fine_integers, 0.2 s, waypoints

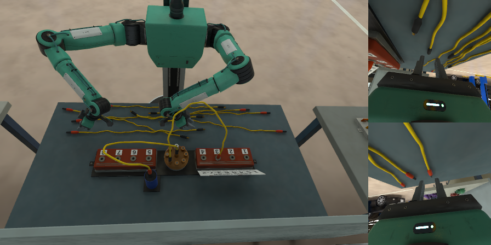R 545 -486 75, -2 -65 -76, 100 -3 1, 28. L 527 87 68, -6 66 -75, -100 -9 0, 28. Base. Camera 1135 -39 945, -58 8 -81, 4 100 7
54519,-48589,7474,18399,17768,-6800,2838,52671,8718,6819,-18986,17286,7160,2841,0,0,0

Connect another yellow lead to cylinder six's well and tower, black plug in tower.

54210,-49552,5765,17424,17719,-7100,2838,52446,8344,5798,-18194,17301,7419,2841,-2,16,1
